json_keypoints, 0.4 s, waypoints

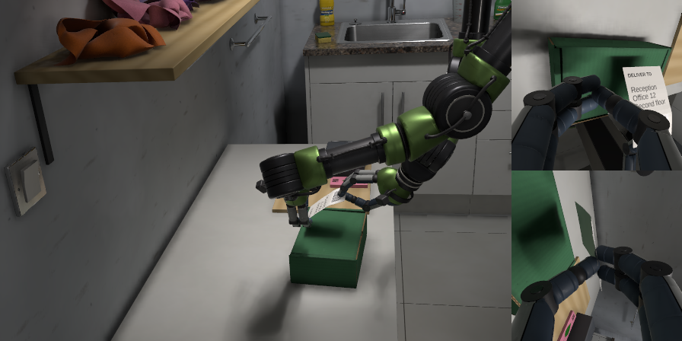R 457 -13 177, 80 -52 -31, 31 -9 95, 0, tips 0 -6 144, 12 7 146, -12 7 146. L 568 46 159, -16 -39 -91, -30 -86 42, 0, tips 0 4 144, 12 -5 146, -12 -5 146. Base. Camera 727 1266 822, -5 -91 -40, -99 8 -8
{"right": {"points": [361.6, 48.6, 214.0, 454.4, -12.4, 167.2, 460.5, -14.2, 186.2], "thumb": [0.0, -5.7, 144.4], "index": [11.5, 7.0, 146.2], "middle": [-11.5, 7.2, 146.0]}, "left": {"points": [586.9, 92.5, 267.5, 565.0, 37.5, 162.7, 570.9, 54.7, 154.3], "thumb": [0.0, 3.7, 144.5], "index": [11.5, -5.1, 146.2], "middle": [-11.5, -4.5, 146.3]}, "base": [0.0, 0.0, 0.000]}

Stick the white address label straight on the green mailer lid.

{"right": {"points": [363.9, 53.2, 212.9, 456.4, -7.9, 165.9, 462.9, -9.7, 185.6], "thumb": [0.0, 1.9, 141.0], "index": [11.5, -0.8, 143.0], "middle": [-11.5, -0.5, 142.7]}, "left": {"points": [589.4, 97.1, 266.1, 567.2, 42.0, 161.3, 573.1, 59.2, 153.0], "thumb": [0.0, 2.1, 143.9], "index": [11.5, -4.7, 145.5], "middle": [-11.5, -4.4, 145.5]}, "base": [0.4, 1.1, 0.000]}
